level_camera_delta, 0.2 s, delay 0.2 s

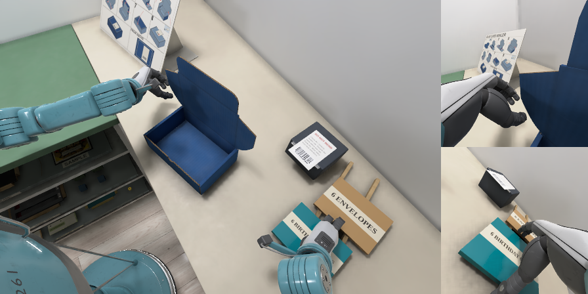R 236 622 101, 11 99 6, 77 -12 63, 96, tips 15 -26 115, 21 119 116, 4 120 117. L -149 540 517, 54 79 29, 36 9 -93, 29, tips 15 -25 125, 21 -69 125, 4 -69 125. Base. Camera 644, 2 86 51, 100 -2 0

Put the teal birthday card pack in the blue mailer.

R500506500t500504503i500493504m500494504 L500500500500500500501t500501500i500500500m500501500
